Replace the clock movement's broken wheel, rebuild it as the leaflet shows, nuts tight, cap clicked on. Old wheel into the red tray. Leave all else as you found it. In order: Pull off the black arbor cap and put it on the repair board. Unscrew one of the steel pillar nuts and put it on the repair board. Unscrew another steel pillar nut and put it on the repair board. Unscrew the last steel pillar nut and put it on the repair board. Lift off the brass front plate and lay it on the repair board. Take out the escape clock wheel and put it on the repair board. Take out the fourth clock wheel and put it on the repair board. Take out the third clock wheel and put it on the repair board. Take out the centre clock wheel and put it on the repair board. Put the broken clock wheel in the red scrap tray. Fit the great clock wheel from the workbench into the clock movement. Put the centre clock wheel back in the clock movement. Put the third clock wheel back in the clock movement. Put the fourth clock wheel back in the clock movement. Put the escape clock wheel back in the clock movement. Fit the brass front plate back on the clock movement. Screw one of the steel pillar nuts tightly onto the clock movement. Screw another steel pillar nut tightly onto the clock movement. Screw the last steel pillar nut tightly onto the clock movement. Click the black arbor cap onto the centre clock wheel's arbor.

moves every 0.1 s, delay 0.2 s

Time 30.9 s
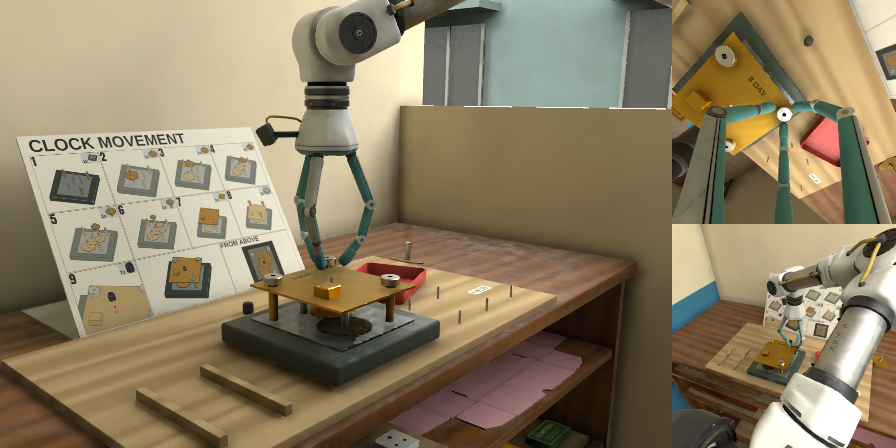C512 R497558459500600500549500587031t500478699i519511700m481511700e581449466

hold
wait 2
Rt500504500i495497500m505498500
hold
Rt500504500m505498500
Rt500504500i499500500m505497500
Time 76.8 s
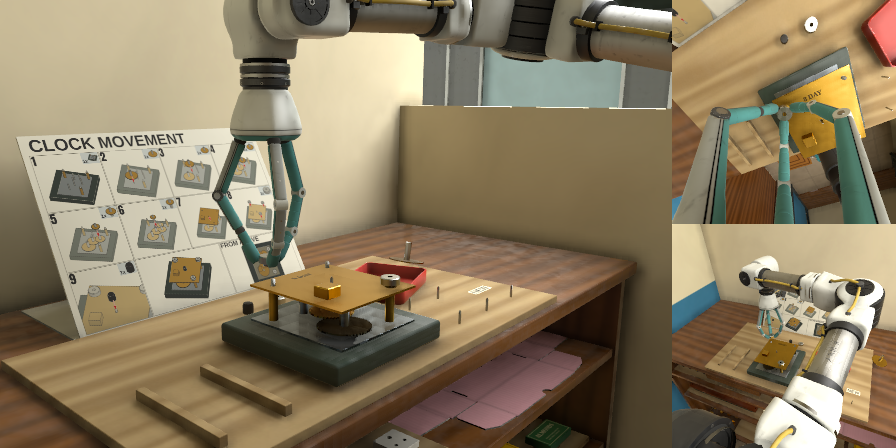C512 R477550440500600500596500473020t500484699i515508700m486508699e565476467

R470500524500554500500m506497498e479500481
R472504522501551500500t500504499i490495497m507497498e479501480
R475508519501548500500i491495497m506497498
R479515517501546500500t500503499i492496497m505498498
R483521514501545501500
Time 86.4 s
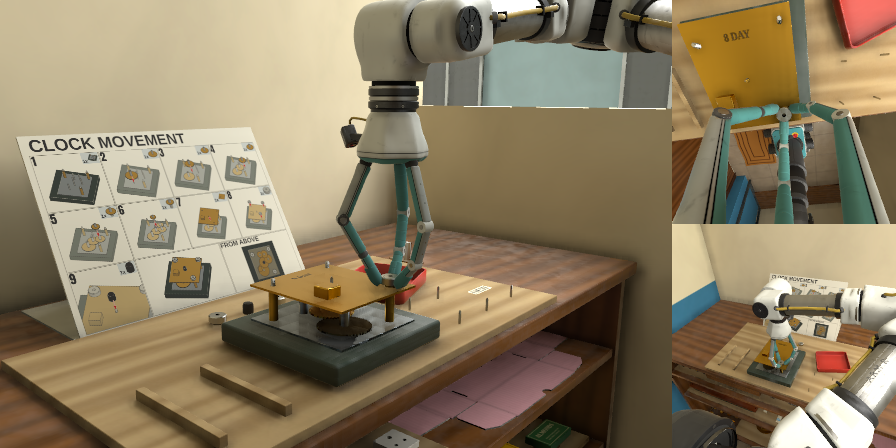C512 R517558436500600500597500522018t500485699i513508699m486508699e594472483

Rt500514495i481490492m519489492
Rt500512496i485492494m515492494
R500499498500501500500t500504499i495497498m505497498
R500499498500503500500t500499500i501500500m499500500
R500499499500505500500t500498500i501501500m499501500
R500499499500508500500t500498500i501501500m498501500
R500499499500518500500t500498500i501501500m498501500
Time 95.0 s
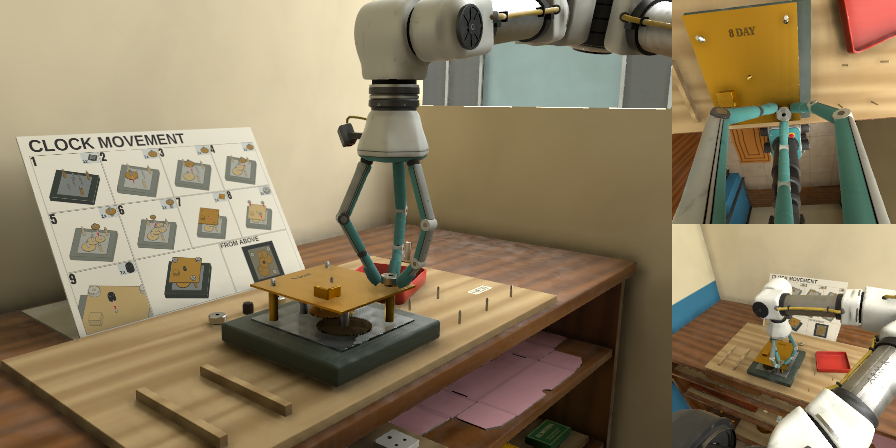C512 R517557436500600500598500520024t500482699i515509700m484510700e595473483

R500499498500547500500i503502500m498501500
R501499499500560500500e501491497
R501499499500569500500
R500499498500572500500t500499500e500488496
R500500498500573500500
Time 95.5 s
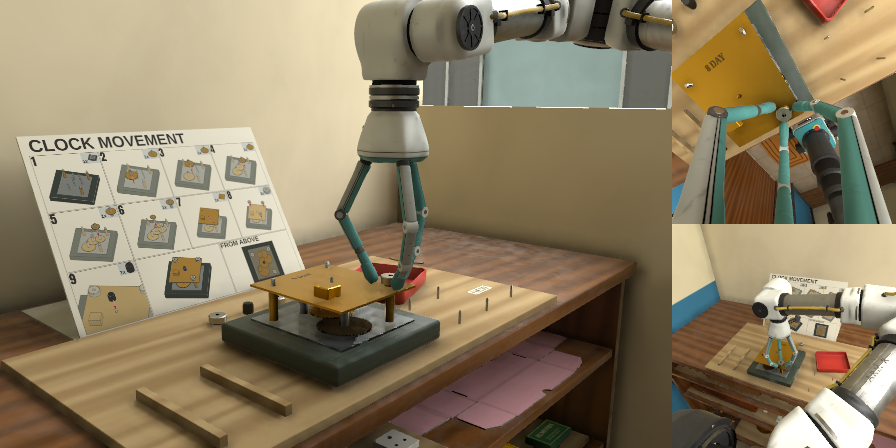C512 R517557436500600500591500458030t500479699i519511700m481511700e595470482

R500500499500573500500e501488496
R500499499500574500500
R500499498500574500500e499488495
R500499498500574500500
R500500499500573500500e500485494
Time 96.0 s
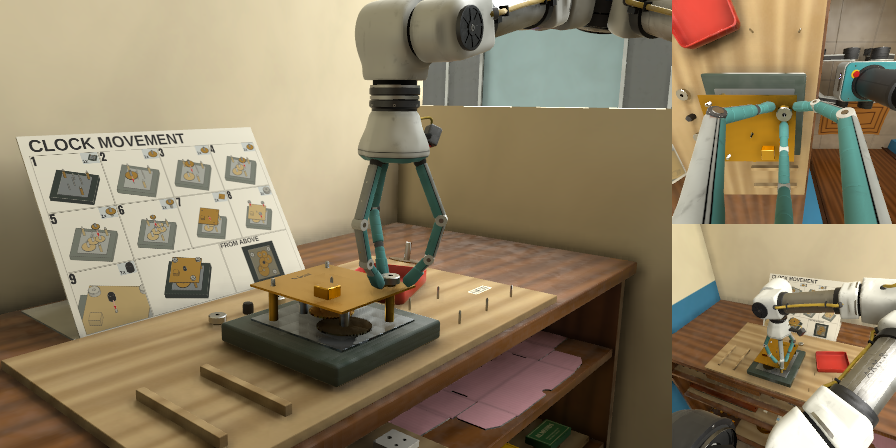C512 R517557436500600500510500401031t500478699i519511700m481511700e595465480

R500499499500573500500
R500499499500573500500
R500499499500574500500e500487494
R500500499500574500500
R500499498500574500500e500483492
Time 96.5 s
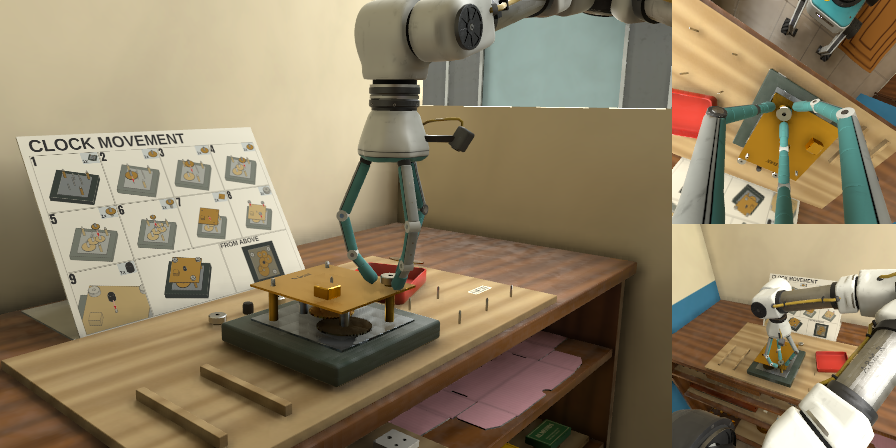C512 R517558436500600500420500440031t500478699i519511700m481511700e594459478

R500499498500573500500
R500499499500573500500e499482490
R500500499500573500500
R500499499500574500500e500481489
R500499498500574500500
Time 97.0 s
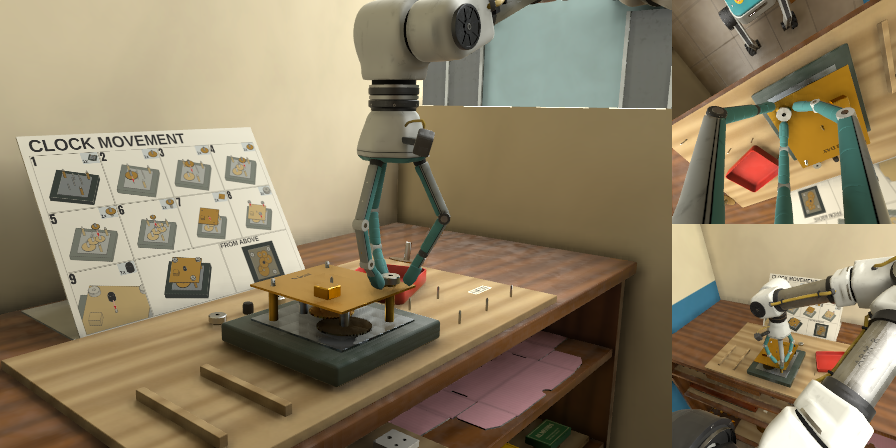C512 R517558436500600500407500538031t500478699i519511700m481511700e593452474

R500499499500574500500e499480487
R501499498500574500500
R500499499500573500500e497478483
R500499499501570500500
R500499499501550500500
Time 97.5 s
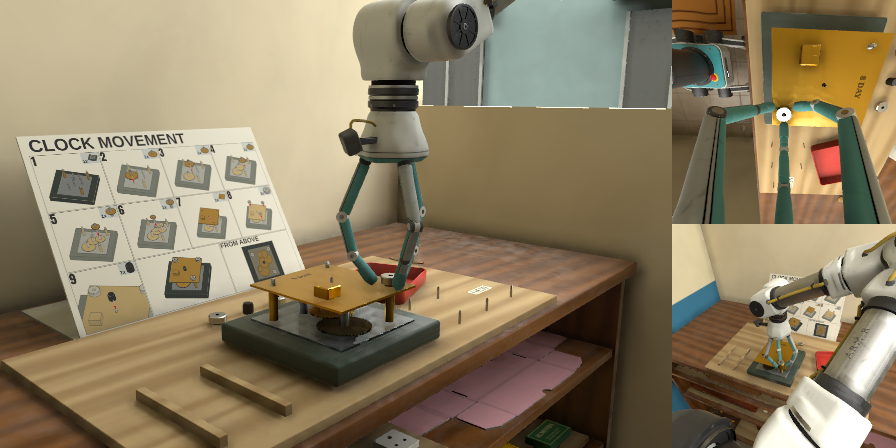C512 R517558436500600499486501599031t500478699i519511700m481511700e592444468

R500499499501528500500
hold
R501500499500503500500
hold
hold
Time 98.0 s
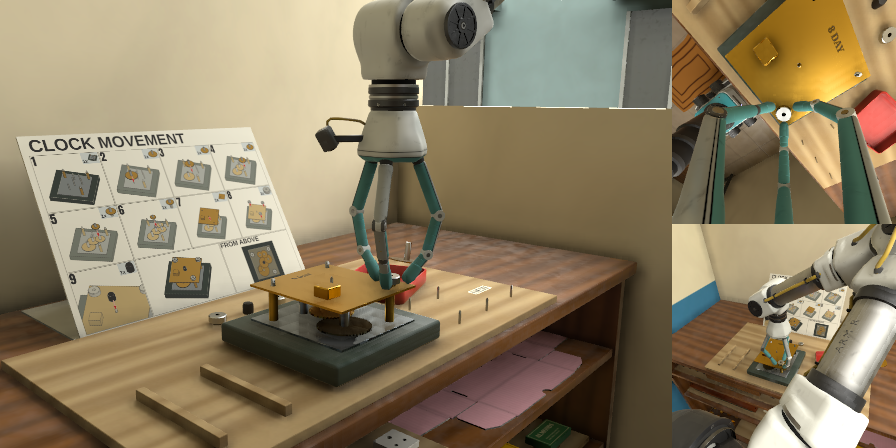C512 R517557436500600500530500595031t500478699i519511700m481511700e591439464

hold
Rt500504501i495497500m505497500
Rt500504501
Rt500505500i495497500
Rt500507500i495497500m505497500
Rt500507499i499499499m501500499
Rt500504499i495497498m504497499
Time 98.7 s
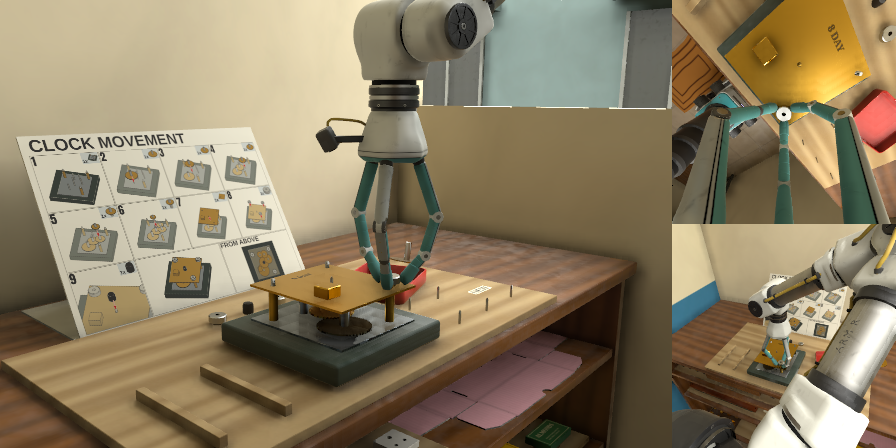C512 R517558436500600500530500595021t500483700i515509701m486508700e591439464

Rt500507497i489493496m510494496
Ri489493496
R500499499500491500500t500507497
R500499498500475500500
R500499498500457500500e504515514
R500499498500442500500
R500499498500433500500e505521517
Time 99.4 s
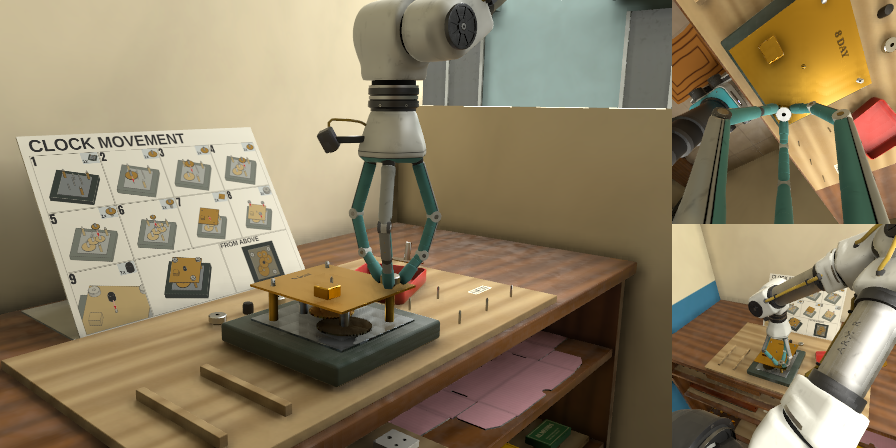C512 R517558436500600500509500600019t500484699i513509700m486508700e592442466

R500499499500428500500
R500499499500427500500i492492496e505522516
R500499499500427500500t500506498i493493497m509496497
R500499498500427500500t500507498i492492497m510496497e504520514
R500499498500426500500
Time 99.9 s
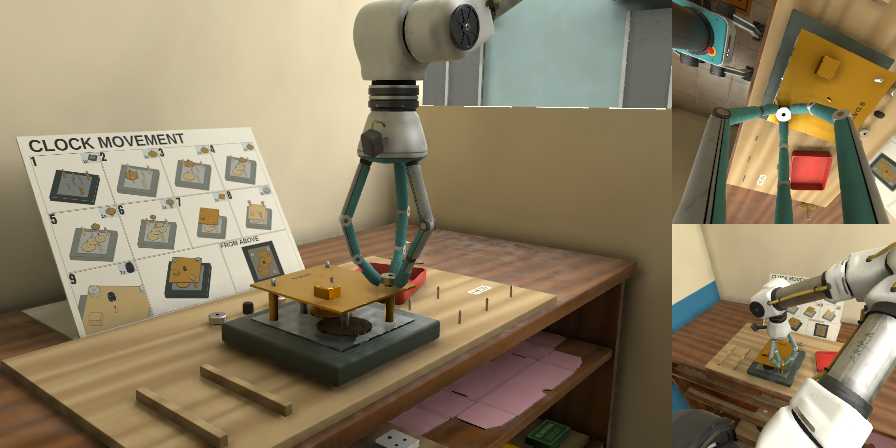C512 R517558436500600500422500563019t500484699i514509700m486508700e593450473

R501499498500426500500e503518511
R501499498500426500500
R500499499500427500500e503516509
R501499499500427500500
R500499499500427500500e501515507
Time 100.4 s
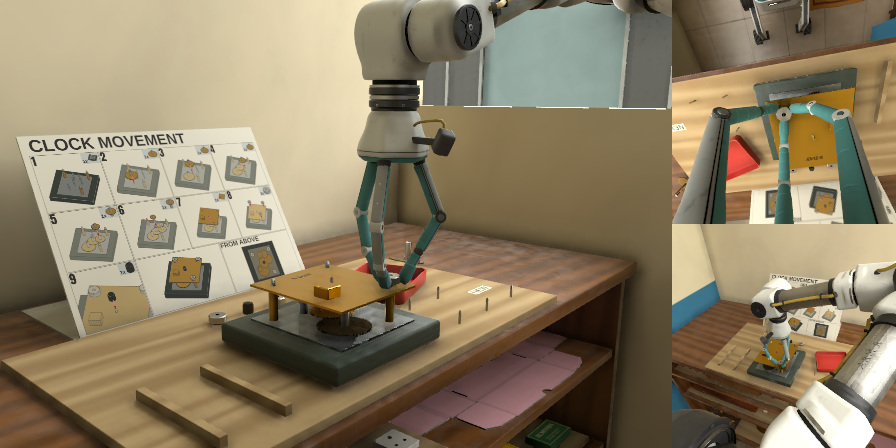C512 R517558436500600500406500466019t500484699i514509700m487508700e594458477

R501499499501426500500
R500499499501426500500
R501499499501426500500e501514506
R500499499500427500500
R500499499500427500500
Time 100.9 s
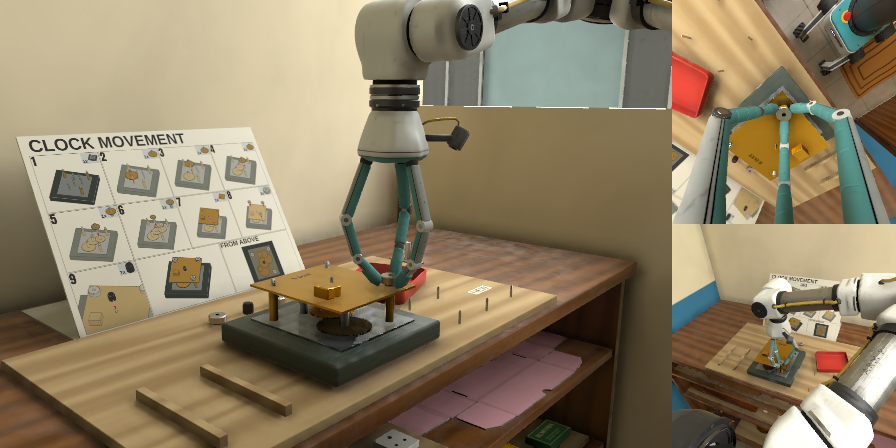C512 R517558436500600500481500402019t500484699i514509700m487508700e595464480

R500499499500427500500e500514505
R500499499501426500500
R500499499501426500500e500511504
R500499499501426500500t500506498i491493496m509494496
R500499499500427500500e500511503
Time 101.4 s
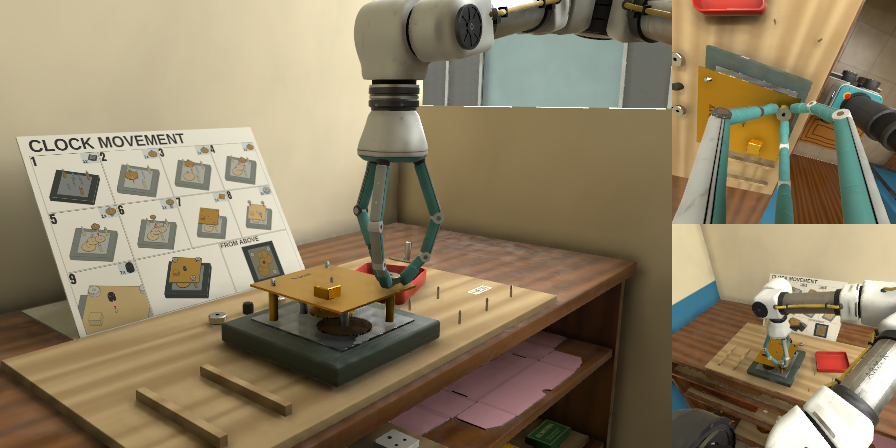C512 R517557436500600500575500433019t500484699i514509700m487508700e595469482

R500499499500427500500
R500498499500439500500
R500499499500460500500
Rt500505498i494493497m509496497
Rt500504499i495494498m508497498
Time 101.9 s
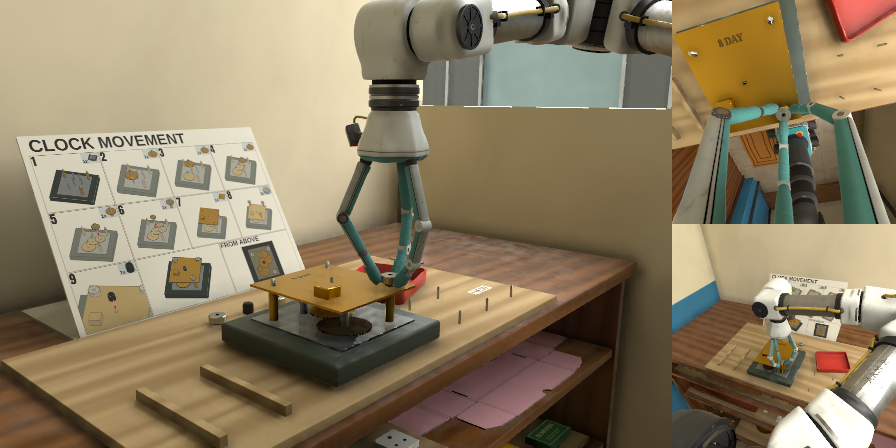C512 R517557436500600500598500518019t500484699i513509699m486507699e595473483

hold
Rt500505499
Rt500504499i496496498m506498498
R500499498500501500500t500501499i499498499m502499499
R500499498500503500500t500499500i501500500m499500500
R500499499500505500500t500498500i501501500m499501500
R500499499500508500500t500498500i501501500m498501500e502498500
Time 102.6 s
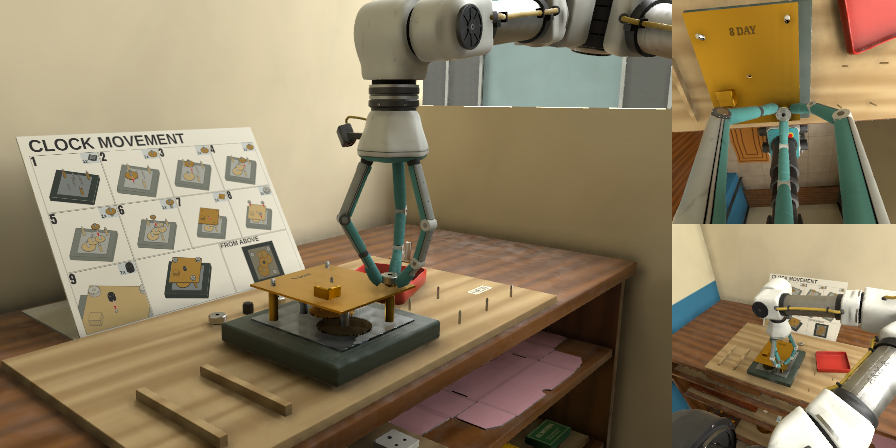C512 R517557436500600500597500523021t500483699i514509700m485508700e595474483

R500499499500517500500t500497500i502501500m498501500
R500499498500530500500i503501500m497501500
R500500498501547500500i503502500m497501500e501493499
R500500498501560500500i502501500m498501500
R500500498501568500500t500499500e501489496
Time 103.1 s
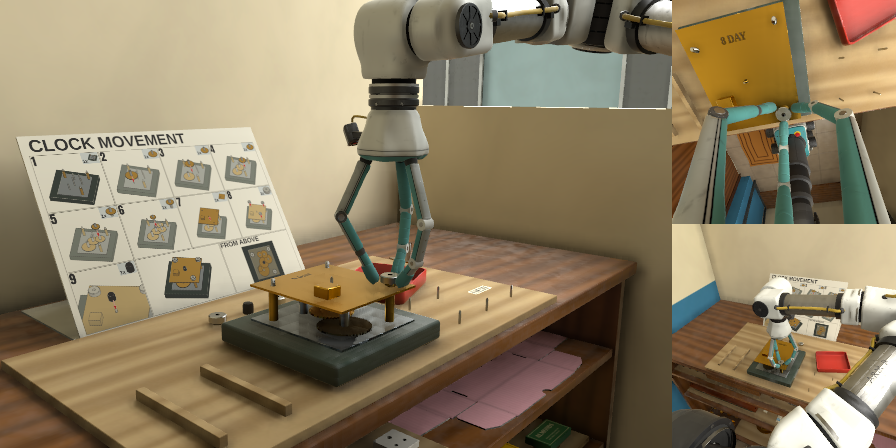C512 R517557436500600500600500500028t500479699i517511700m482510700e595472483

R500499498500572500500m500501500
R500499499500573500500e502486496
R500500499500574500500
R500499499500573500500
R500499498500573500500e502487496
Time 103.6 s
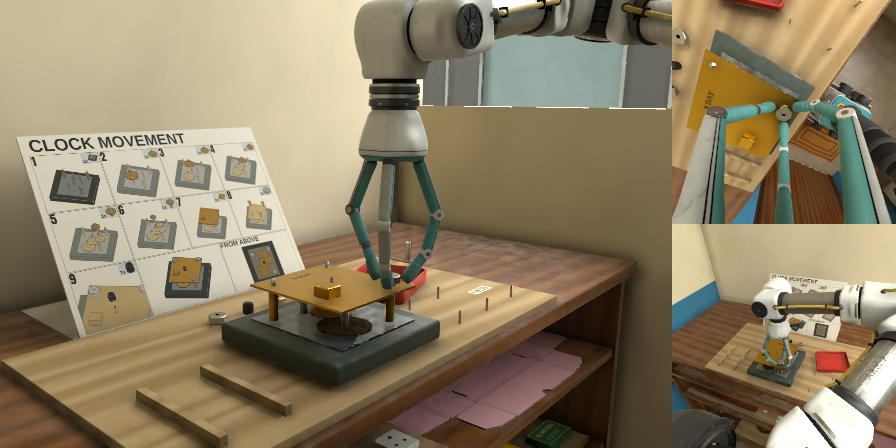C512 R517557436500600500557500418031t500478699i518511700m481511700e595467481

R500499498500573500500
R500499499500574500500
R500499499500574500500e500486494
R501499499500574500500
R500499498500573500500
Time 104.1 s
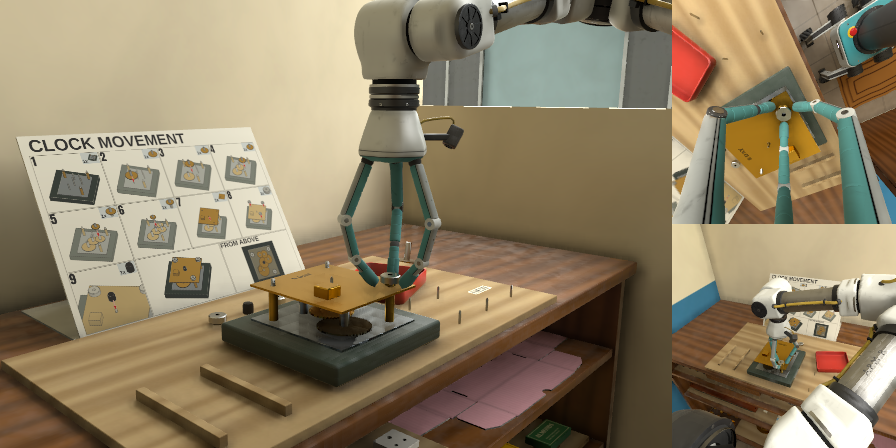C512 R517557436500600500459500409031t500478699i518511700m481511700e595462479

R500500498500573500500e500485493
R500500499500573500500
R500499499500574500500
R500499499500574500500e499484491
R500499499500574500500
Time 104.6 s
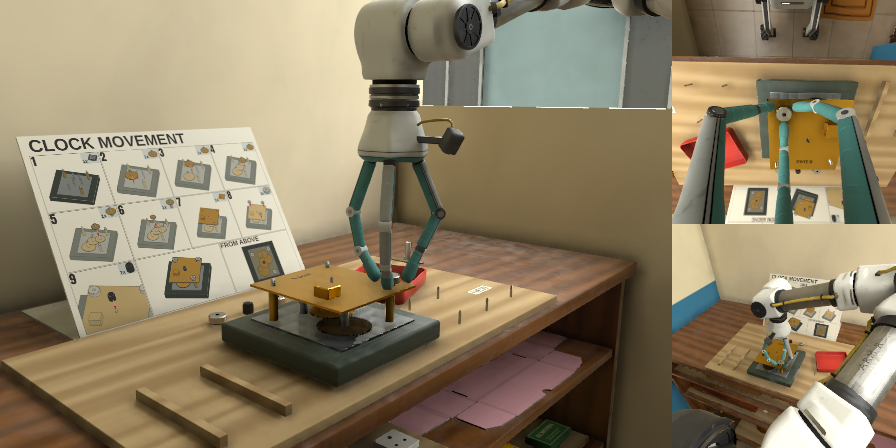C512 R517557436500600500401500488031t500478699i518511700m481511700e594455476

R500499499500573500500e498481488
R500499498500573500500
R500499499500573500500e497480486
R500499498500573500500
R500499499500573500500
